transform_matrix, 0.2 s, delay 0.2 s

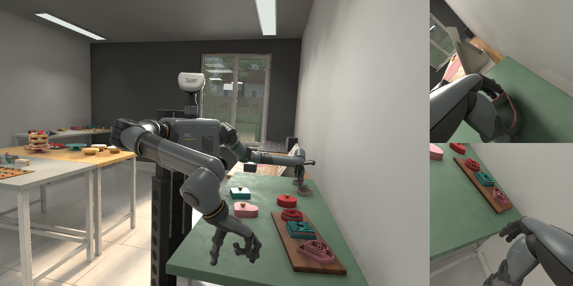R 665 -258 106, -1 -1 -100, 36 93 -1, 85, tips 17 -4 123, 28 97 125, 6 97 124, -13 40 67. L 175 819 33, 0 1 -100, 52 -85 -1, 85, tips 17 4 124, 28 -97 125, 6 -97 125, -13 -40 66. Base. Camera 1103 -687 481, -77 62 -13, 62 78 5
right matrix: -0.935 0.355 -0.009 0.665 0.356 0.935 -0.010 -0.258 0.005 -0.012 -1.000 0.106; gripper: 0.085; thumb: 0.017 -0.004 0.123; index: 0.028 0.097 0.125; middle: 0.006 0.097 0.124; ring: -0.013 0.040 0.067
left matrix: 0.852 0.523 0.004 0.175 0.523 -0.852 0.009 0.819 0.008 -0.006 -1.000 0.033; gripper: 0.085; thumb: 0.017 0.004 0.124; index: 0.028 -0.097 0.125; middle: 0.006 -0.097 0.125; ring: -0.013 -0.040 0.066
base: 0.000 0.000 0.000

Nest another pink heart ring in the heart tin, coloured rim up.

right index: 0.029 0.097 0.125; ring: -0.013 0.040 0.066
left matrix: 0.852 0.523 0.004 0.175 0.523 -0.852 0.009 0.818 0.008 -0.005 -1.000 0.033; gripper: 0.076; thumb: 0.017 -0.001 0.124; index: 0.028 -0.092 0.125; middle: 0.006 -0.093 0.125
